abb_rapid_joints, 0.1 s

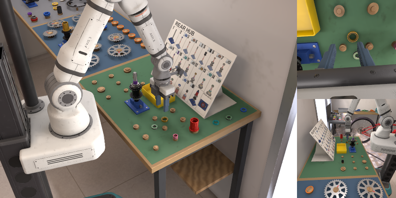R joints -10 27 131 1 22 -11, 441 66 72, 0 1 -100, 33 -94 -1, 43. Torso joints 536. Camera 106 -1068 1023, 19 77 -61, 97 -26 -3
MoveAbsJ [-9.6,27.0,131.4,1.1,21.7,-10.6], vmax, fine, tool0;
g_MoveTo 43.0;
Set_torso [535.8];

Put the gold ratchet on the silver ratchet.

MoveAbsJ [-7.9,30.9,130.8,-1.0,18.3,-8.4], vmax, fine, tool0;
